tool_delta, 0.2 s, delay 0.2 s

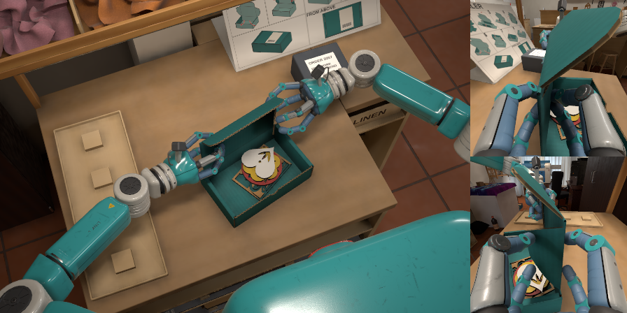R 67 1024 616, -89 18 -43, -19 70 68, 55, tips 0 -32 123, 33 0 123, 0 37 123, -34 0 123. L -60 1025 541, 78 18 60, 53 -70 -48, 12, tips 0 10 118, 15 0 119, 0 -15 120, -11 0 119. Base. Camera 1168, -2 89 45, 100 2 0

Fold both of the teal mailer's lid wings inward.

R503500512500500500496t500499500i500500500m500495500r503500500 L500501500500500500488t500494496i485500491m500515491r516500489
